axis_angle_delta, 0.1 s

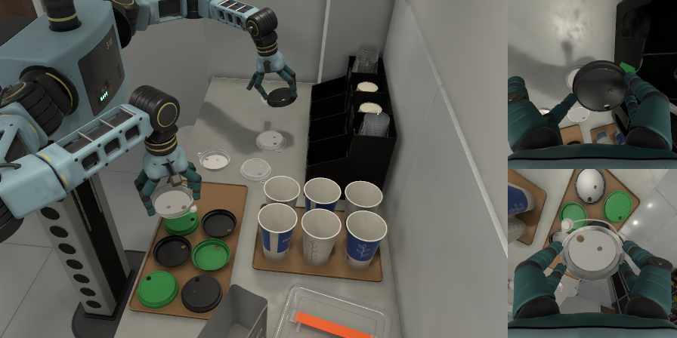R 335 -254 219, 1 0 -100, -83 -56 0, 81, tips 18 -48 131, 19 49 131, -19 49 131, -19 -49 131. L 508 287 159, 22 0 -97, 97 -9 22, 112, tips 19 51 132, 19 -92 115, -19 -31 132, -19 59 132. Base. Camera 591 -845 855, -10 74 -67, 99 13 0

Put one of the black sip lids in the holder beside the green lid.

right position: 0.0 0.0 0.0; rotation: -0.96 0.27 0.05 0.1; gripper: 6.6; thumb: 0.0 0.6 0.0; index: 0.1 -1.0 0.0; middle: 0.0 -1.1 0.1; ring: 0.1 1.0 0.0
left position: 3.9 5.7 1.6; rotation: -0.19 -0.70 0.69 3.6; thumb: 0.0 -0.5 0.1; index: 0.0 0.0 0.0; middle: 0.0 1.2 -0.2; ring: 0.0 -0.6 0.2
base: 0.0 0.0 0.0
